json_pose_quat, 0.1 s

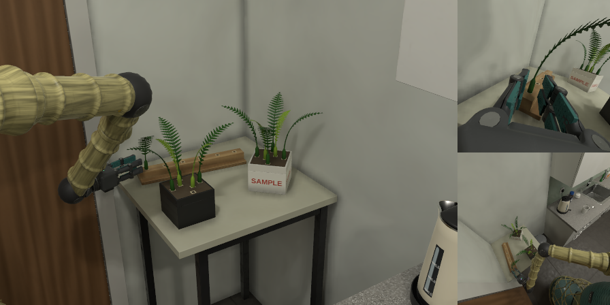R 760 169 70, 99 -14 2, -14 -99 -3, 28. Base. Camera -254 -1130 893, 68 59 -44, 64 -77 -3
{"arm": {"position": [0.760, 0.169, 0.070], "rotation": [0.039, 0.697, -0.058, 0.714], "gripper": 0.028}, "base": [0.000, 0.000, 0.000]}

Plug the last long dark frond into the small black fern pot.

{"arm": {"position": [0.777, 0.167, 0.065], "rotation": [0.030, 0.695, -0.048, 0.717]}}
